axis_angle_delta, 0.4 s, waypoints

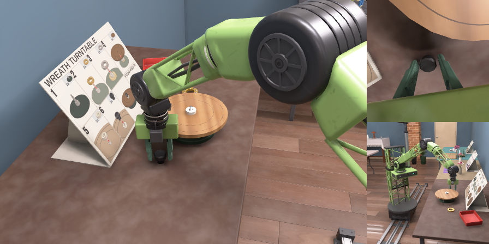R 1042 186 15, 0 0 -100, -49 -87 0, 45. Base. Camera 337 467 702, 71 -36 -60, -47 -88 -3

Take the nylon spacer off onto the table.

position: 0.4 -0.5 5.1; rotation: -0.08 -0.80 0.59 0.5
base: 0.0 0.0 0.0
